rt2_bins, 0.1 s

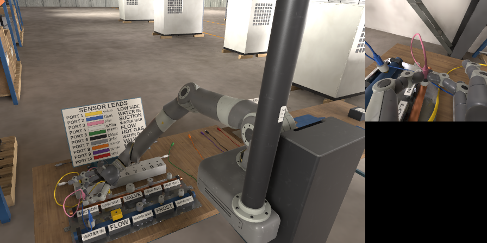R 569 443 90, -16 88 -45, 98 21 6, 5, tips 0 -16 160, 30 95 176, 0 12 161, -30 95 176. Base. Camera -363 541 898, 76 -47 -45, -51 -86 3

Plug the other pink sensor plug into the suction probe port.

0 128 127 128 128 128 128 255 128 128 128 128 128 128 128 128 128 128 128 128 128 128 128
